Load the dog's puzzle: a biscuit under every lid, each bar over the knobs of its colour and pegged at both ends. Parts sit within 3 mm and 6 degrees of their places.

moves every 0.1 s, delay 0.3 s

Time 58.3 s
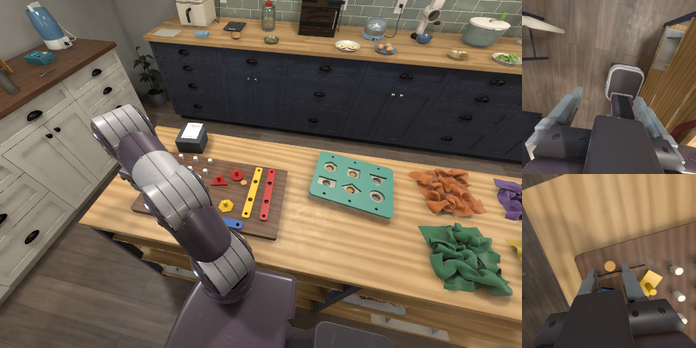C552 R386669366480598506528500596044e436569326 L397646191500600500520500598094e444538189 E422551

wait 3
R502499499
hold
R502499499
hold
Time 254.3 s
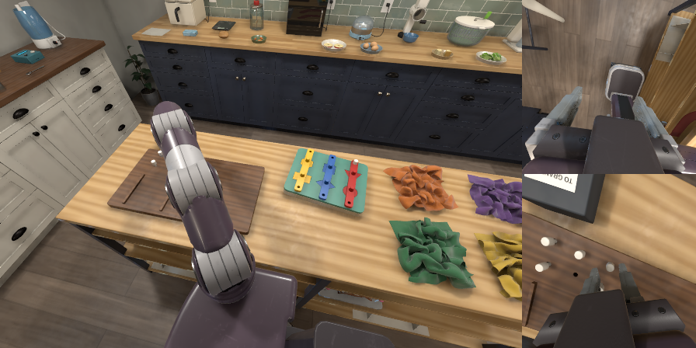C552 R417670412492598519593500537036e450584345 L397646190500600500520500598094e444538189 E422551

R501516499
R501514499
R501509499
R501505499
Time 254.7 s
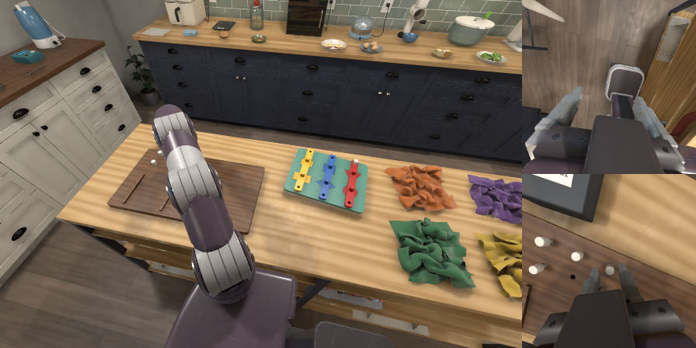C552 R417675412492598519593500537036e449588346 L397646190500600500520500598094e444538189 E422551

hold
hold
hold
hold
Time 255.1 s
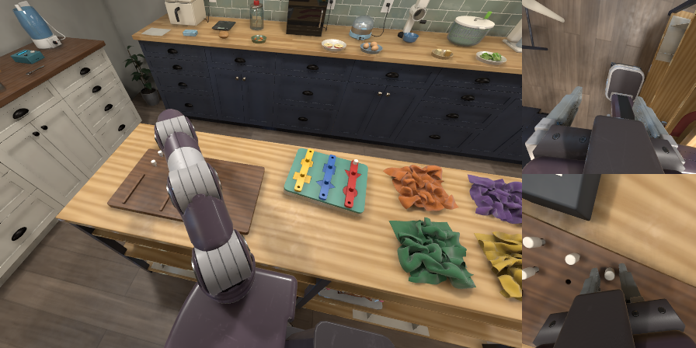C552 R417679412492598519593500537036e449590347 L397646190500600500520500598094e444538189 E422551

hold
R500499498
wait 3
R501498499500500500473
hold
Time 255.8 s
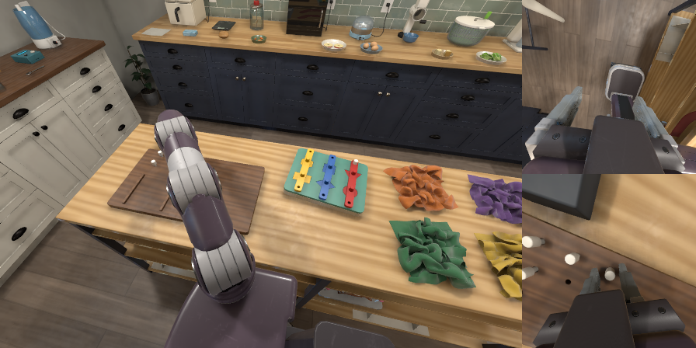C552 R417679412492598519593500537036e449590347 L397646190500600500520500598094e444538189 E422551

hold
hold
hold
hold
R500493499
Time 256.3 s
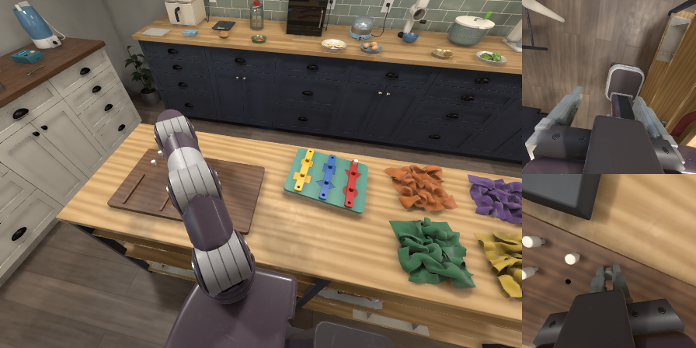C552 R417679412492598519593500537016e449590347 L397646190500600500520500598094e444538189 E422551

R501486499
R502474499
R505465497500502500500
R516459494500506500500
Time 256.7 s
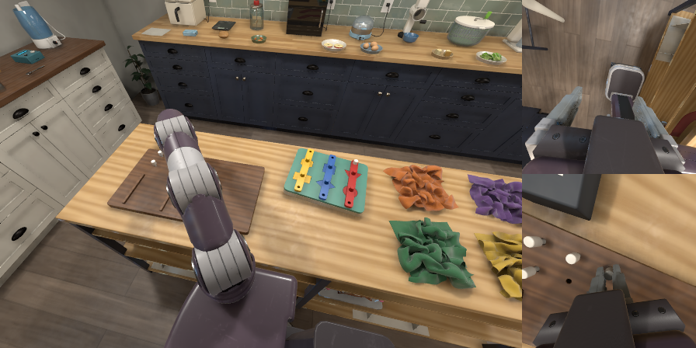C552 R417677412492598519593500537016e449588346 L397646190500600500520500598094e444538188 E422551

R529461489500509500500
R541468485500513500500
R549476483500516500500
R552484482499517499500
